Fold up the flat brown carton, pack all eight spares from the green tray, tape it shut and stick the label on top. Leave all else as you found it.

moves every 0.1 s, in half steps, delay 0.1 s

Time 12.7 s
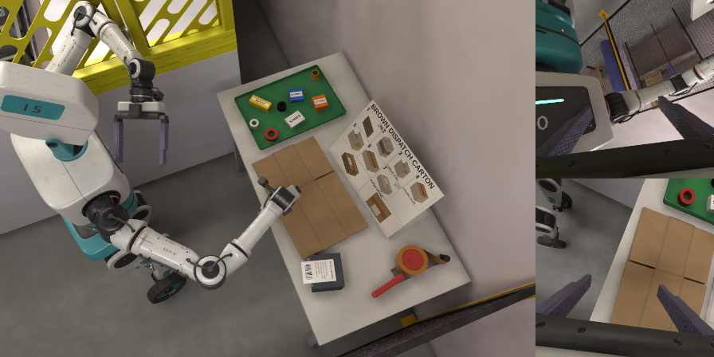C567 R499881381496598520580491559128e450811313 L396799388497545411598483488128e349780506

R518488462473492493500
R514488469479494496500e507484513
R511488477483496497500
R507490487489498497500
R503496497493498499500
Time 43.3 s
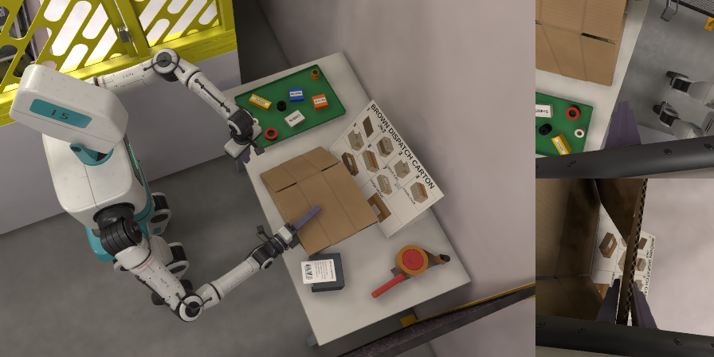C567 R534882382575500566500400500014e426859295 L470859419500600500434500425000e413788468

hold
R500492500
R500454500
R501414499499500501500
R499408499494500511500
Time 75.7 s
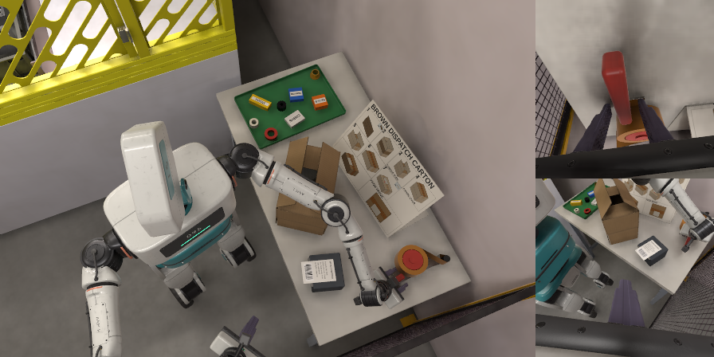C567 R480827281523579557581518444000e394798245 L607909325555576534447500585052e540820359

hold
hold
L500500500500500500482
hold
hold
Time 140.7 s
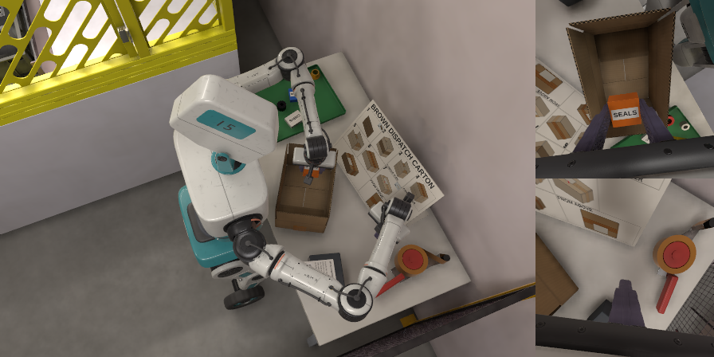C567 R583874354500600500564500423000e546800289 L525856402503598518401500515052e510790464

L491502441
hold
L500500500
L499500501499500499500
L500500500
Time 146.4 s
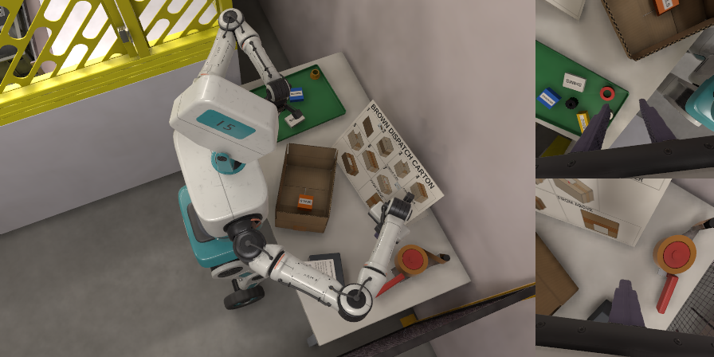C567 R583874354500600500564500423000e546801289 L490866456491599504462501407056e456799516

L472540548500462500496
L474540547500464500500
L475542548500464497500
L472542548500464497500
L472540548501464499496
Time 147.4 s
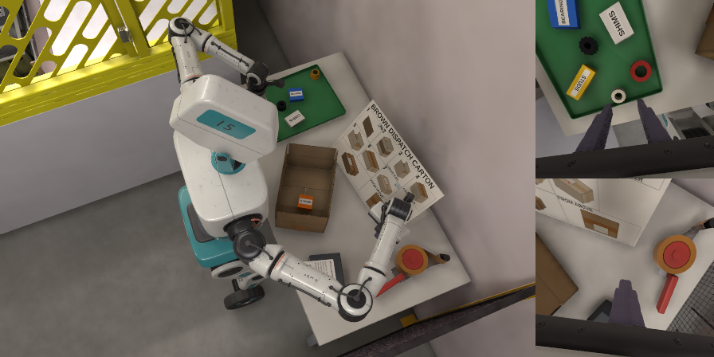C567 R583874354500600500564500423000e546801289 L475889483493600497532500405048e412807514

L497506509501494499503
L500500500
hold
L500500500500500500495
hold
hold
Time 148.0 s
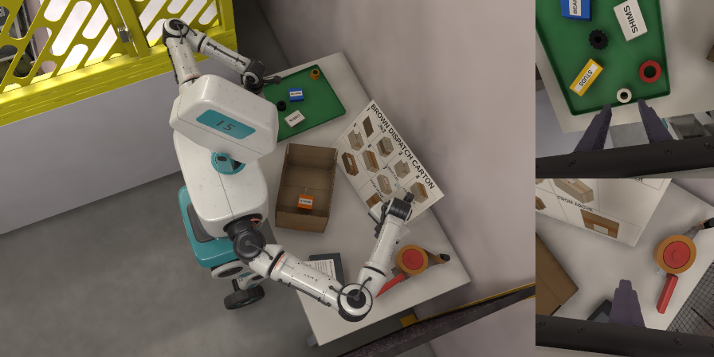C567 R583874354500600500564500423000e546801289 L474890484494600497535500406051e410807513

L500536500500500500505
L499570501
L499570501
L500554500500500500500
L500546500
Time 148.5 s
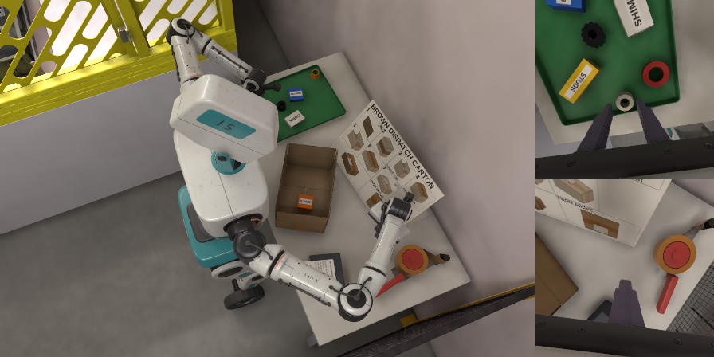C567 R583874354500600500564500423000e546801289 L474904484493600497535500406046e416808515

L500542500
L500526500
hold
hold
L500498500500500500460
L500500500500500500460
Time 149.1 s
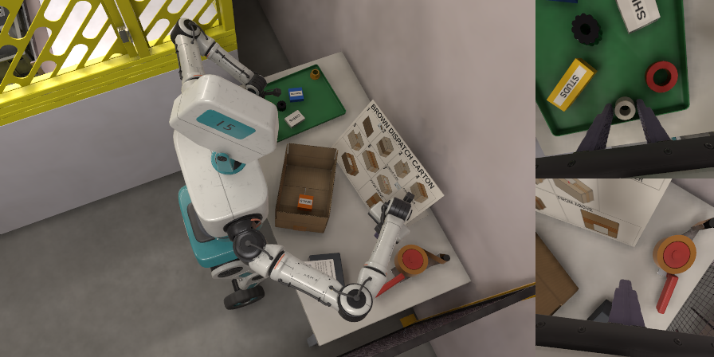C567 R583874354500600500564500423000e546801289 L474910484493600497535500406046e418809516

L500500500500500500460
hold
hold
L500500500500500500465
L500492500
L501454499
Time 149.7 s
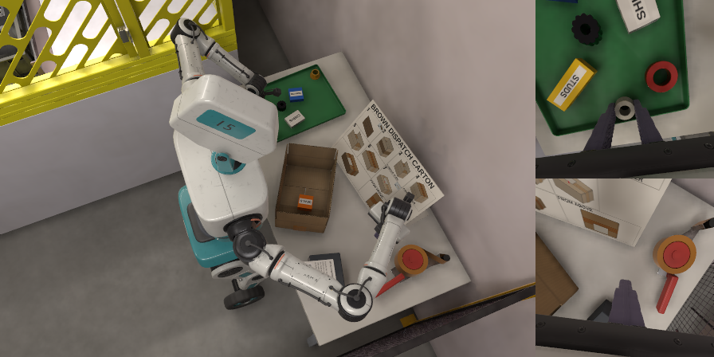C567 R583874354500600500564500423000e546801289 L474910484493600497535500406034e418809516

L504418496500502500500
L508416486500512500500
L514430477500524500500
L521442470500532503500
L525450463500536503500
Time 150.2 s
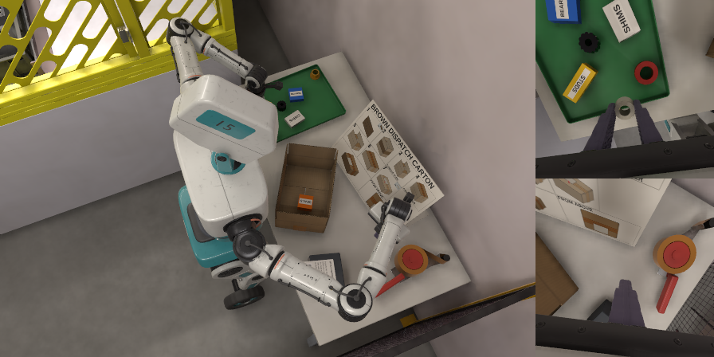C567 R583874354500600500564500423000e546801289 L477890480494600498523500403034e417807516

L526454461500536500500
Re499500501 L526454461500536500500e558488509
L526454461500536500500e564484509
L528454463499536501500e565482505
L526456461499536501500e566480501
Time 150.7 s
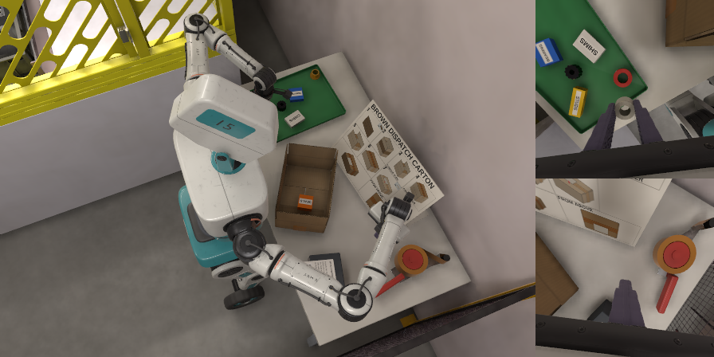C567 R583874354500600500564500423000e546800289 L484877470493600502488501401034e434805518

L528456460500536500500
L526454461500536500500
L528454463497536500500
L529458461499536501500
L529462459500536500500
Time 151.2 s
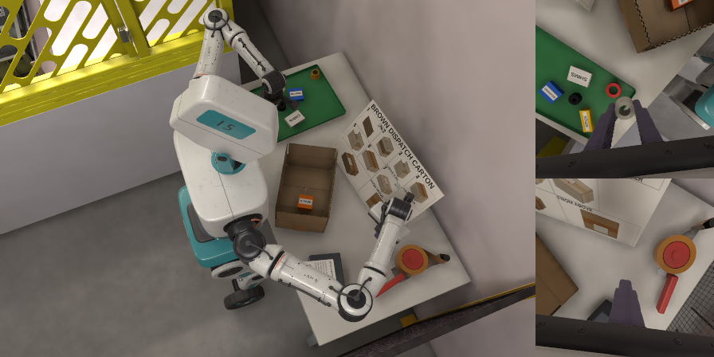C567 R583874354500600500564500423000e546801289 L492864459494600503454500411034e453798517

L531468457500536500500
L531474457499536499500
L532478456499536499500
L533482452500536500500
L535488450500536500500
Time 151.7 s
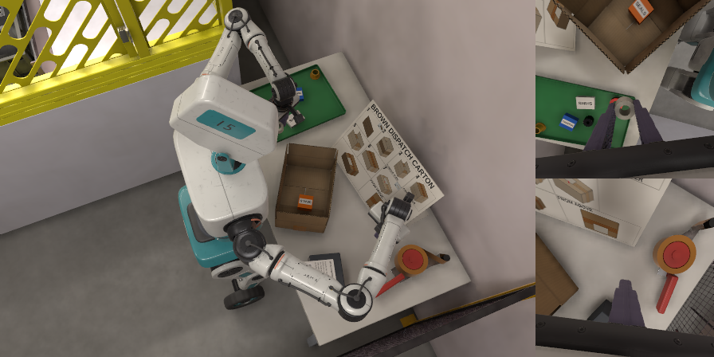C567 R583874354500600500564500423000e546801289 L500857447495600506426500433034e472793509

L535494450499536499500e558488464
L538498450499536499500e556488460
L539500449499536499500
L539502446499536499500
L538502447500536500500
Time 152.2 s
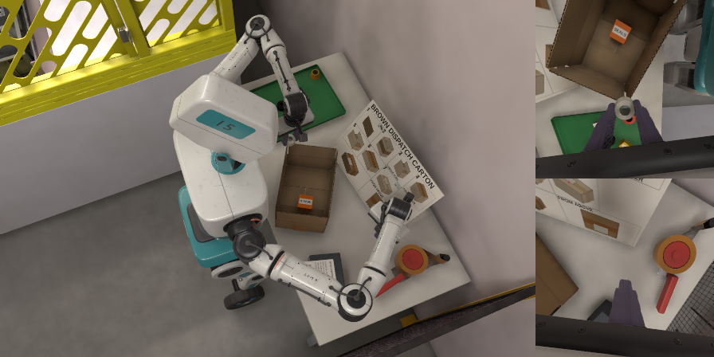C567 R583874354500600500564500423000e546801289 L511855433497600507407500462034e489791498

L538502447500536500500
L539502446499536499500
L539502446499538499500
L536502446499538499500
L538502447499536499500
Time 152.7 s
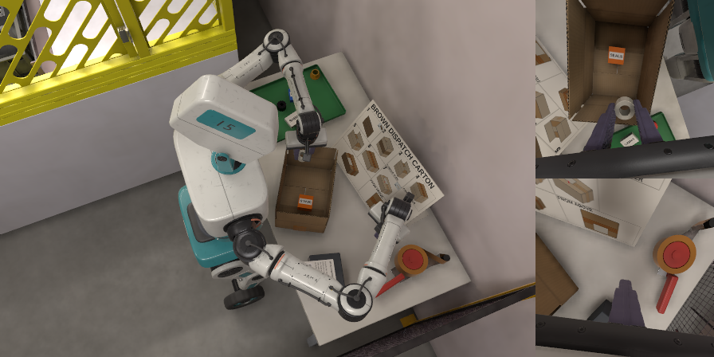C567 R583874354500600500564500423000e546801289 L521856418499600508400499498034e501792483

L535500450499532499500e526496456
L521500470499520499500
L507500490
hold
hold
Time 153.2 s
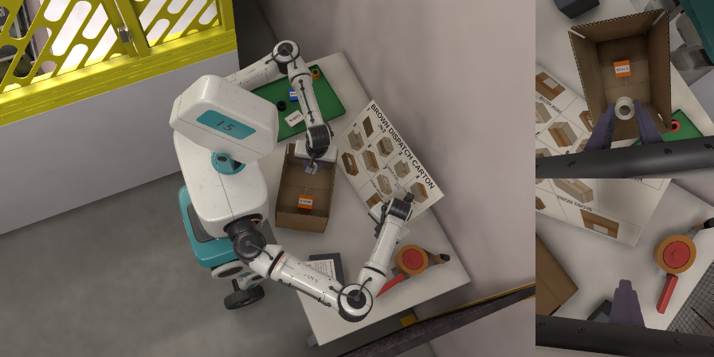C567 R583874354500600500564500423000e546801289 L527856409501600507401500517034e505791477

L501546501
L501592501
L500608500
L500604500
L500604500e506548497
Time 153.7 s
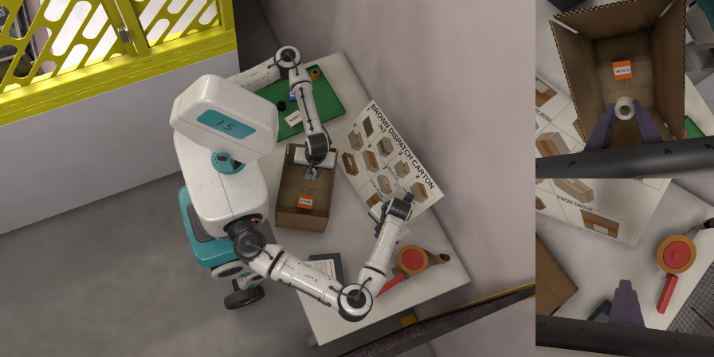C567 R583874354500600500564500423000e546801289 L527875409501600507401499517034e507804477

Re499492499 L500604500
L500604500
L499598499
L500570500
L500538500
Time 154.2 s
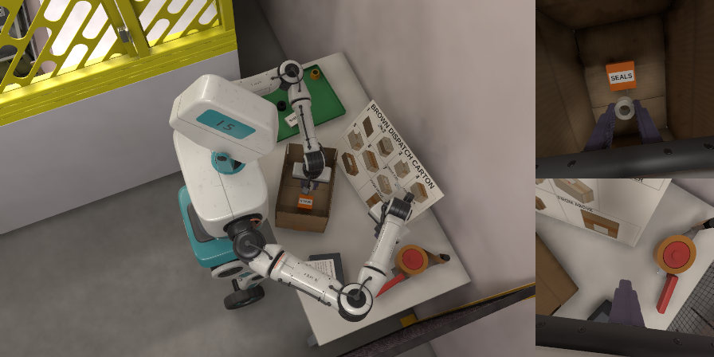C567 R583874354500600500564500423000e546800289 L527903409501600507401499517034e507817474

L499524501
L499522501
L500514500
hold
hold
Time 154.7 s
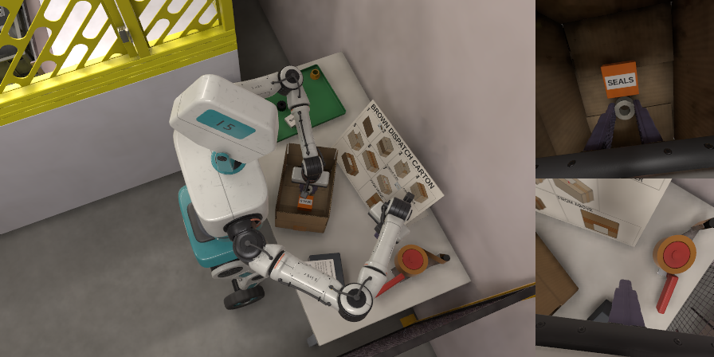C567 R583874354500600500564500423000e546800289 L527909409501600507401500517034e507820474

L500500500500500500514
L500500500500500500509
hold
hold
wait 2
L500476500
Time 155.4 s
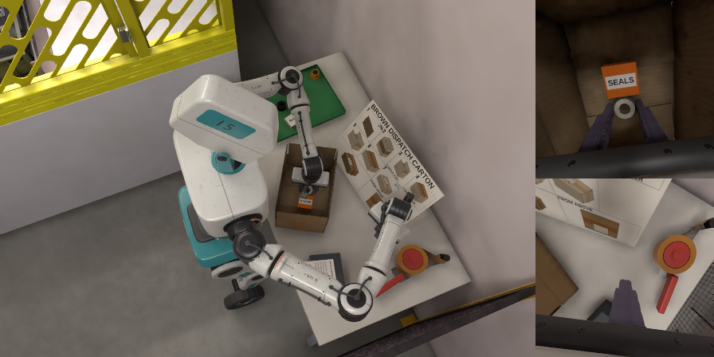C567 R583874354500600500564500423000e546800289 L527909409501600507401500517043e507820474

L500434500
L501406501
L500400500
L499402499
Re500500500 L500402500e499442504
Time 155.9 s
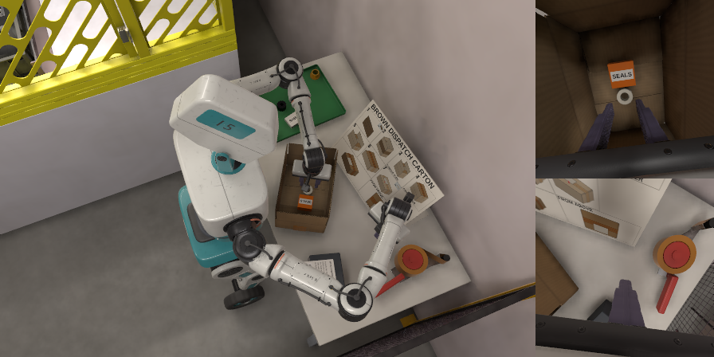C567 R583874354500600500564500423000e546800289 L527888409502600507401500517043e507808477

L501400501e497442503
L499400501e494444503
L495408514501504501500
L491420535501508501500
L485442561503514500500
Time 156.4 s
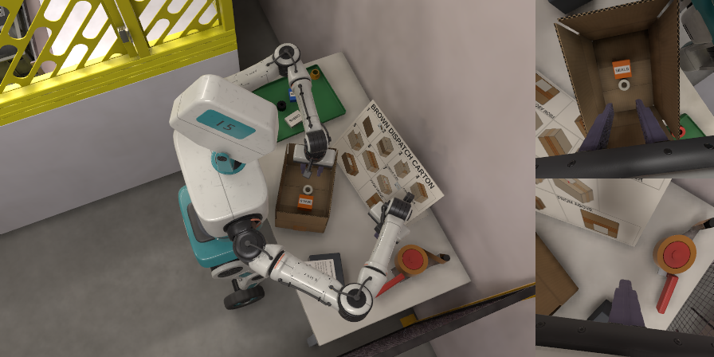C567 R583874354500600500564500423000e546800289 L527861412502600507402500519043e503793481

L480470584503520500500
L477490595503524500500
L476498599503524500500
L474502598503524500500e423510573
L476508596504524499500e417506565
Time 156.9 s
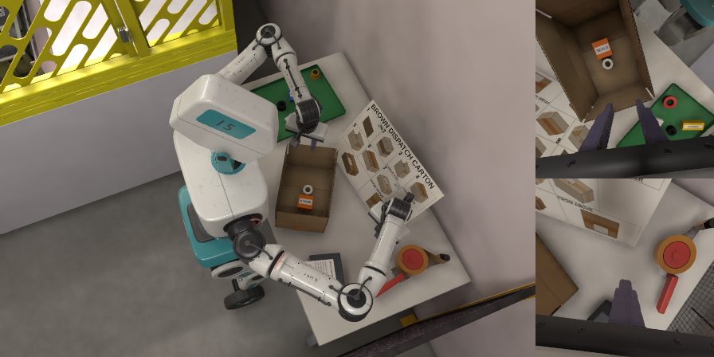C567 R583874354500600500564500423000e546800289 L521855436504600508408501539043e485794501

L477516595504522499505e416518558
L477524592503522500500e413528552
L477532589504524499500e409524545
L477542587504524499500
L480548584504524499504
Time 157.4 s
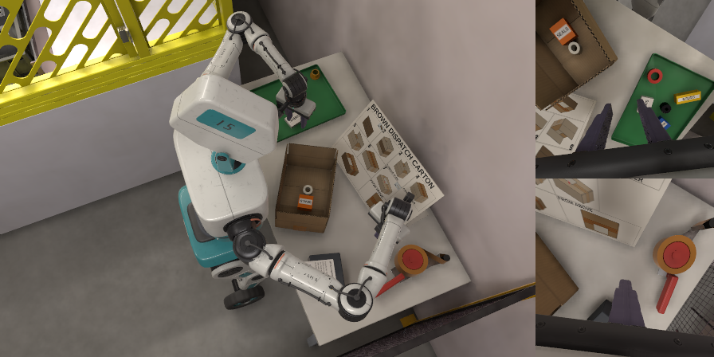C567 R583874354500600500564500423000e546800289 L514862462508599509419501558048e459801515

L480552584504524499500
L480554581503524497503
L480554581503522497500
L480554581504522499503
L480554581504524499500
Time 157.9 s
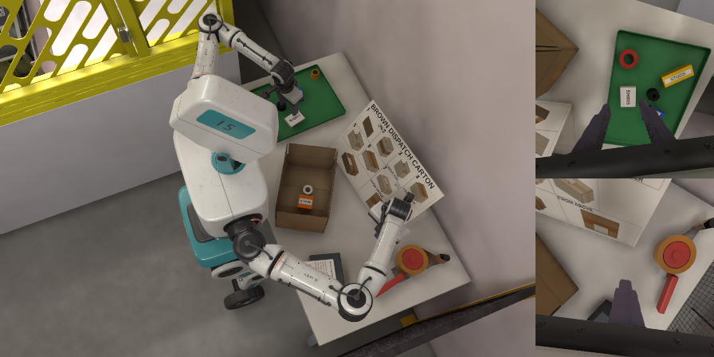C567 R583874354500600500564500423000e546800289 L508876485512599509434501575058e435807518

L480554581503524497504
L480552581503522497500
L482540561501518499500
L492518528
hold
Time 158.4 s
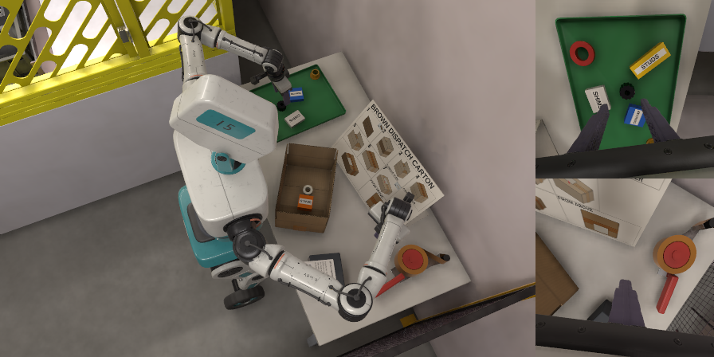C567 R583874354500600500564500423000e546800289 L503889504515599508450500586062e421808517

hold
hold
hold
L500536500500500500503
L499570499
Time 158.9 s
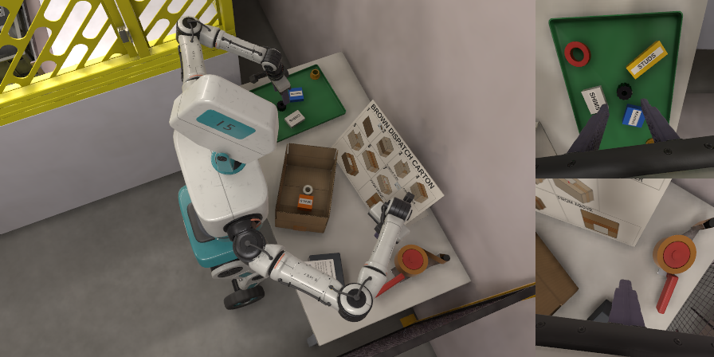C567 R583874354500600500564500423000e546800289 L503890504515598509450500586062e422808517

L497570500
L499556499
L500548500501500499495
L500542500
L500524500
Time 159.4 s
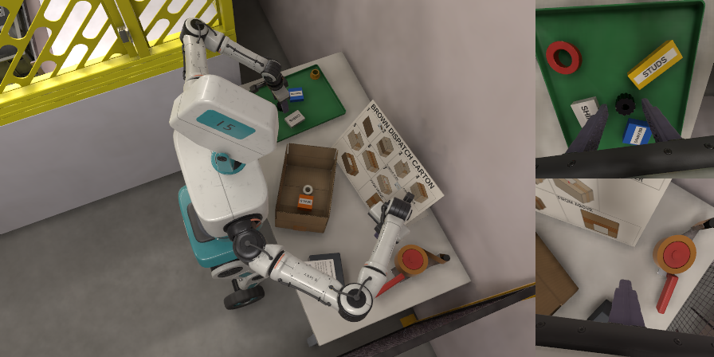C567 R583874354500600500564500423000e546800289 L503908504515598509450500587064e427812517

hold
hold
L500500500500500500460
L500500500500500500460
L500500500500500500460
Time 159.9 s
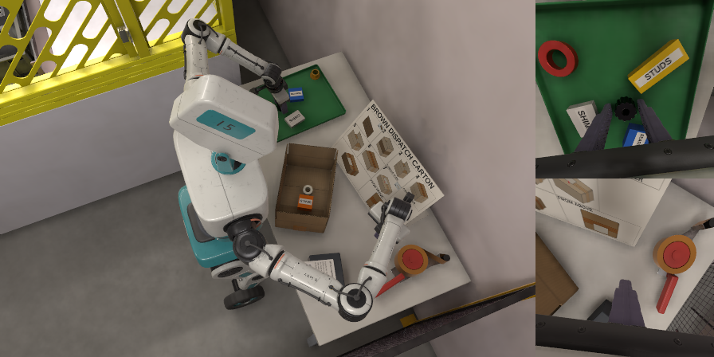C567 R583874354500600500564500423000e546800289 L503909504515598509450500586039e427812517

hold
L500494500
L500456497
L504416493
L511406474500506500500
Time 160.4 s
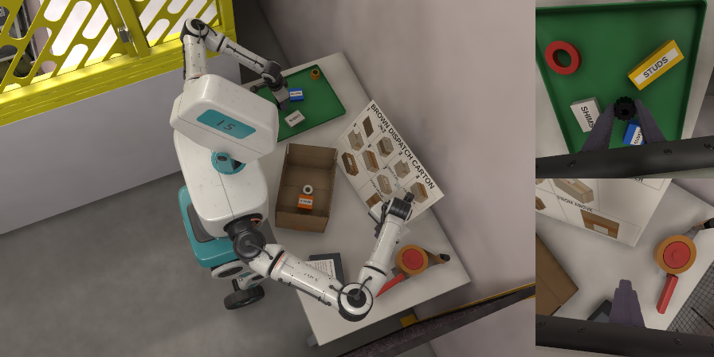C567 R583874354500600500564500423000e546800289 L503900503515598509450500586039e424810517

L519418452499512501500
L529430433499516501500e537490508
L532438425500518500500e551488508
L532442422500518500500e561488506
L532442422500518500500
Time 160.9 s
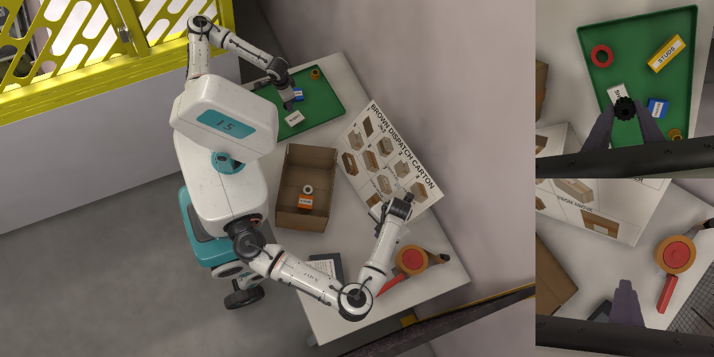C567 R583874354500600500564500423000e546800289 L510881485516598507463500593039e434807518

L533442420500518500500
L533442420499518499500
L532442422499518499500
L532444422500518500500
L533448418499520501500e589472475
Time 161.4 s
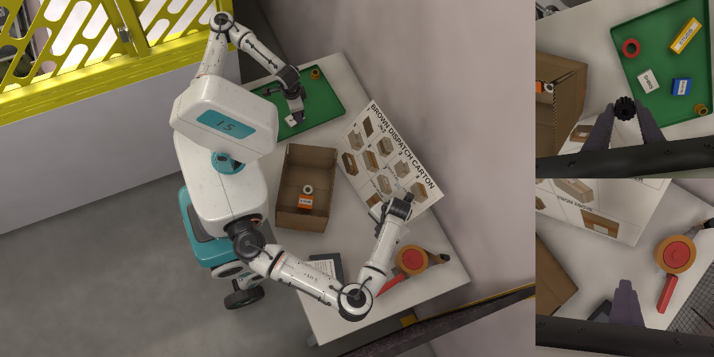C567 R583874354500600500564500423000e546800289 L519865464517598504480499598039e457802516

L536452415499520501500e589470469
L536462412499518499500e586470461
L536472409499518499500
L537484408499520499500
L540492405499520499500
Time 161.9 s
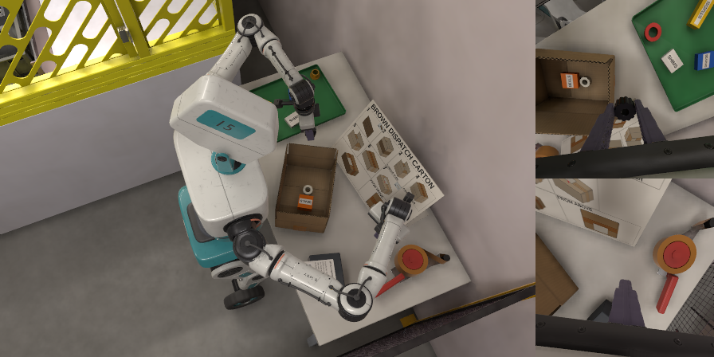C567 R583874354500600500564500423000e546800289 L529856439517599500498500600039e481795504

L540500405499518499500
L538502406499518499500
L537502405499518499500e563494430
L536502412499516499500e554494430
L522500446500510497500e531496457
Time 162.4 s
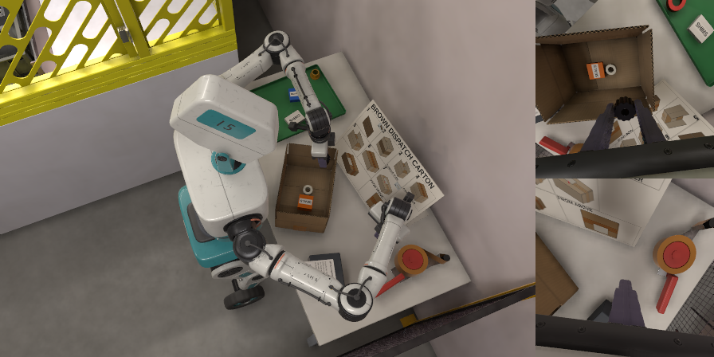C567 R583874354500600500564500423000e546800289 L540856413516599497515500599039e501794484

hold
L500498503499500499500
hold
L500506500
L500544500
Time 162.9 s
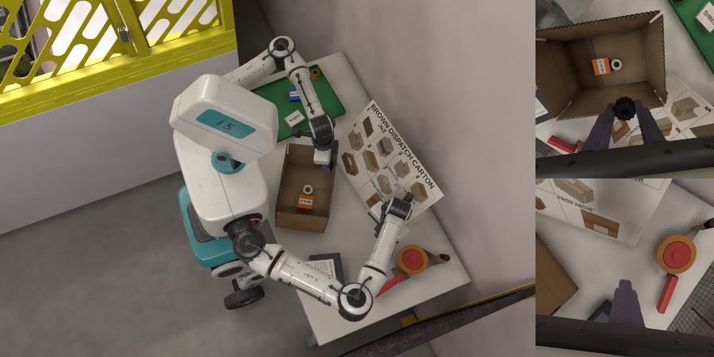C567 R583874354500600500564500423000e546800289 L541857411517598497517500599039e502794483

L501586501
L501604501
L500604500
L499602499
L499602501e500546497
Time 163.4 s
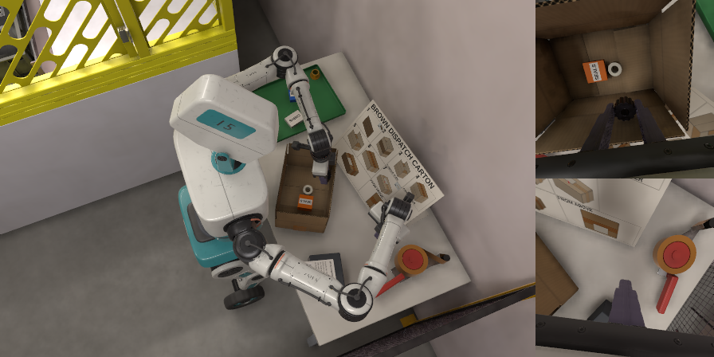C567 R583874354500600500564500423000e546800289 L541884411517598497517500599039e503809483

L499602501
L500596500
L499568499
L500538500
L500522500
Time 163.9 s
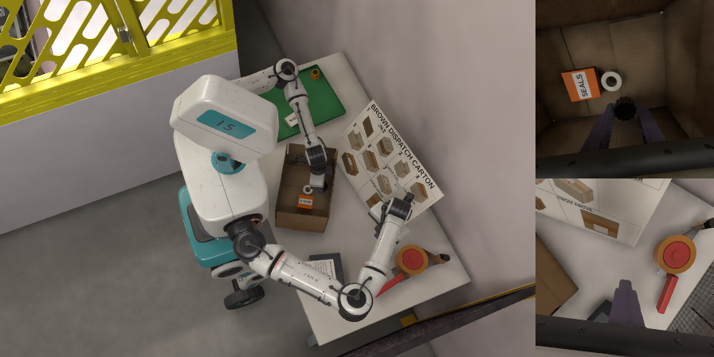C567 R583874354500600500564500423000e546800289 L541906411517598497517500599039e503820481

L499520501
L500512500
L500502500
hold
hold
L500500500500502500514
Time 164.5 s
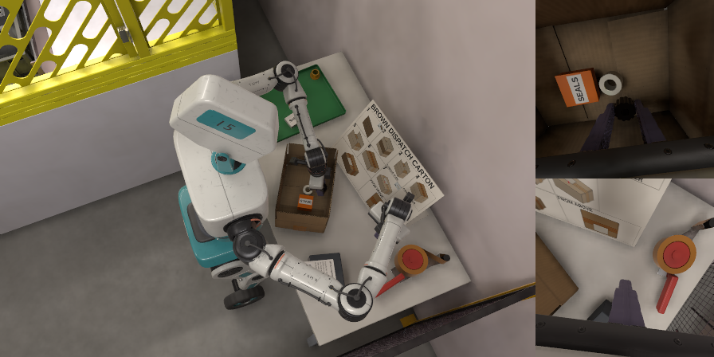C567 R583874354500600500564500423000e546800289 L541909411517598497517500599039e503822480

L500500500500500500509
L500500500500500500500
hold
L500476500
L500434500
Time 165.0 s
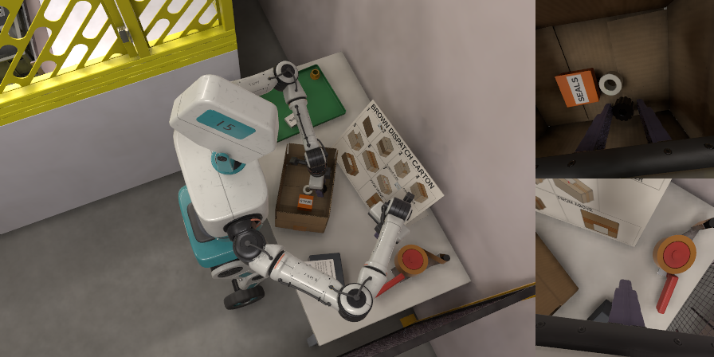C567 R583874354500600500564500423000e546800289 L541907411517598497518500598048e503821481

L500404500
L500396500
L500396500
L500396500
L499398501
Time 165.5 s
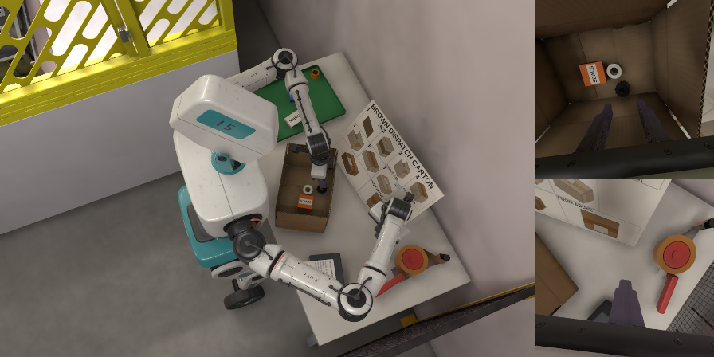C567 R583874354500600500564500423000e546800289 L541878411518598497518500598048e503806483

L497398503e496440501
L493410510501494501500
L483432523500486503500
L474458533500476503500
L469478540499468501500
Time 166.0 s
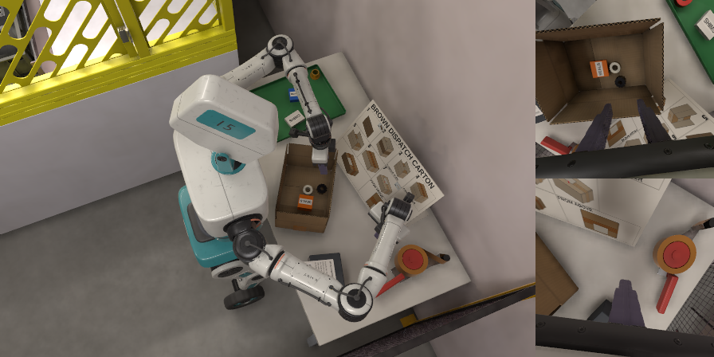C567 R583874354500600500564500423000e546800289 L537857415517599499507500600048e499794487

L467490543499464501500
L464496549500464503500
L461498549500464503500
L461500549500464503500
L461500549500464503500e464492532
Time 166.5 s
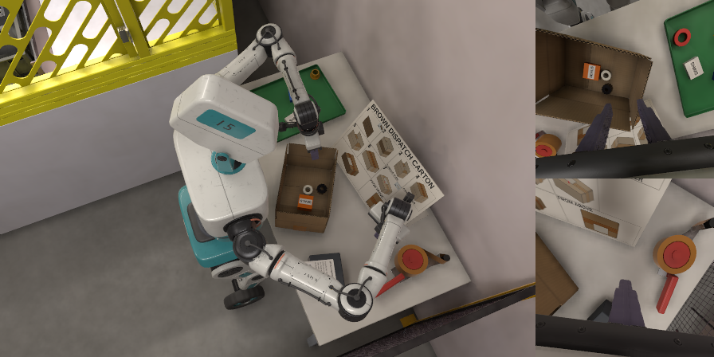C567 R583874354500600500564500423000e546800289 L527855428515599503472501596048e490793497

L461500549500464503500e459490533
L461500549500464503500
L462502547500464506500
L464504546500464506500
L464510546500464503500
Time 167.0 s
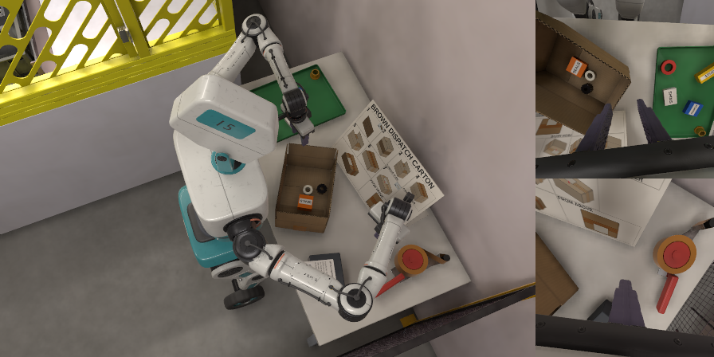C567 R583874354500600500564500423000e546800289 L516856442511599507441501581048e479793506

L465516544500464503505
L468520541500464503500
L468524539499464501500
L469530537499464501500
L471536536499464501510
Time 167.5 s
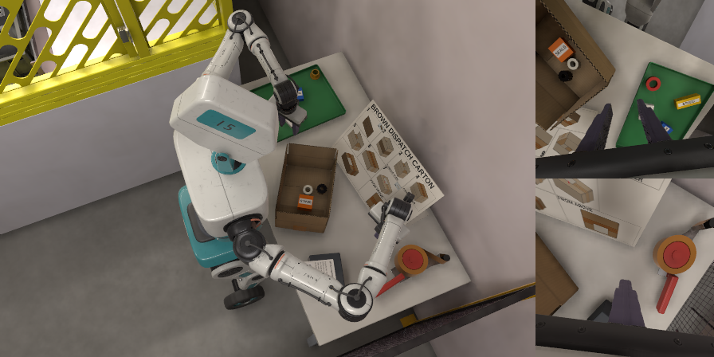C567 R583874354500600500564500423000e546800289 L507862453507599509417501555053e466797513

L474540533499464501500
L475544531499464501503
L476546530499464501500
L476548530500464500504
L476550530500464500500
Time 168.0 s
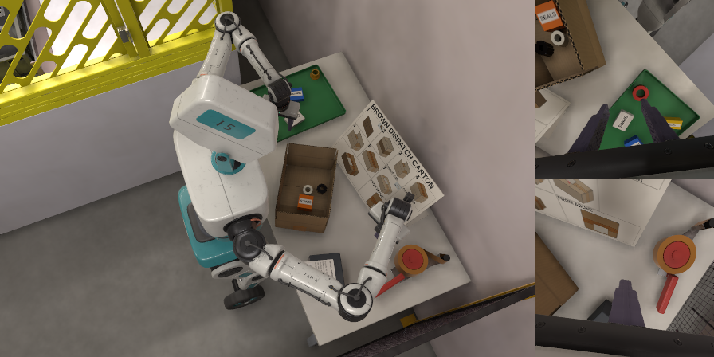C567 R583874354500600500564500423000e546800289 L500874462503600509403501523065e454804517

L476550530499464501504e458516509
L476548530497466500500e452512506
L476548530497466500504
L475548529499464501500
L480536523500472500500
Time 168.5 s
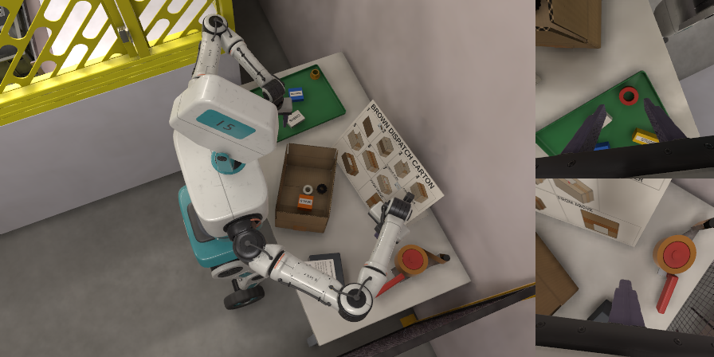C567 R583874354500600500564500423000e546800289 L493888470499600507401500488073e442808518

L492516511500488500500
hold
L501500499500500500500
hold
hold
L499536499
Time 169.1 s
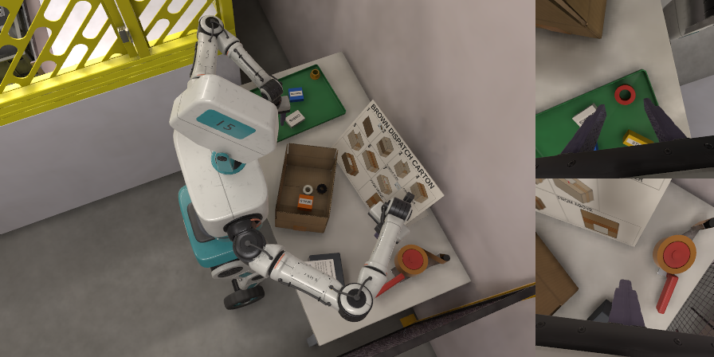C567 R583874354500600500564500423000e546800289 L492890471499600507402500482073e440809518

L499570499
L499570499
L500554500
L500546500
L500542500
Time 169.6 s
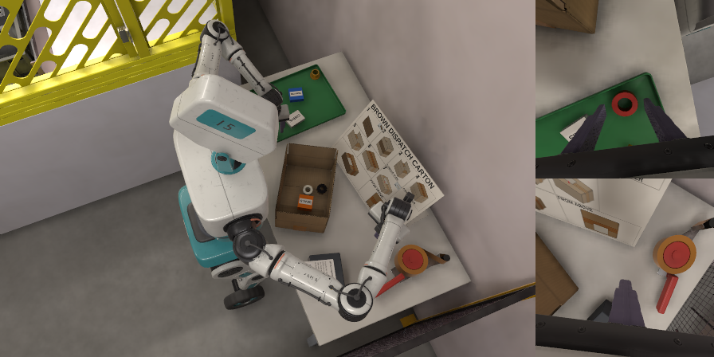C567 R583874354500600500564500423000e546800289 L492907471499600507402500483073e443815518

L500526500
L500508500
hold
L500498500500500500460
L500500500500500500460
L500500500500500500460
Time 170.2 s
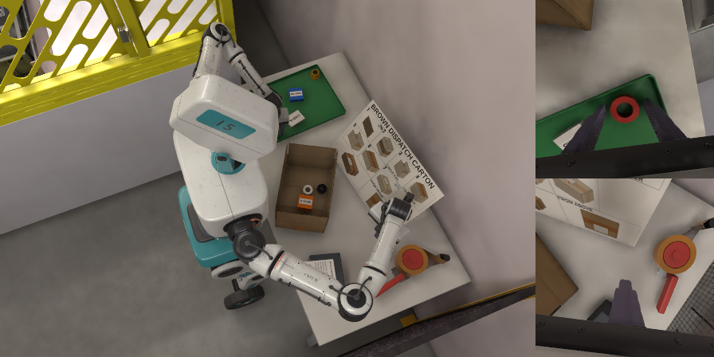C567 R583874354500600500564500423000e546800289 L492910471499600507402500483073e444816518

hold
hold
L500500500500500500460
L500492500500500500490
L501456499500500500490e493478504
